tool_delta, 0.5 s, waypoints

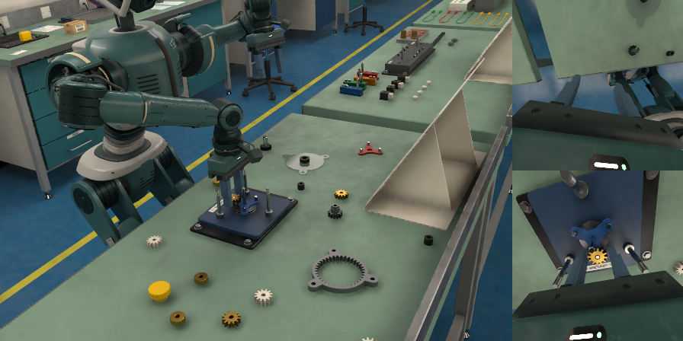R -92 623 1060, 1 100 0, -51 1 -86, 39. L 17 479 1556, 13 98 -16, -78 0 -62, 61. Base. Camera 669, -3 46 89, 100 6 0

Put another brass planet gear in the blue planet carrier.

R500500435 B500500500
